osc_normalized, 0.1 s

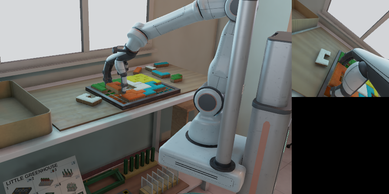R 520 8 99, 1 0 -100, 95 -31 1, 98, tips 21 5 177, 33 125 178, 9 124 178, -15 61 79, -31 59 72. Base. Camera -276 1069 570, 47 -80 -37, -85 -52 4

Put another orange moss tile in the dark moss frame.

[-0.034, -0.010, -0.028, 0.005, -0.001, 0.013, -0.22, 0.000, 0.000, 0.000, 0.000, 0.000, 0.000, 0.000, 0.000, 0.000, 0.000, 0.000, 0.000, 0.000, 0.000, 0.000, 0.000, 0.000, 0.000]
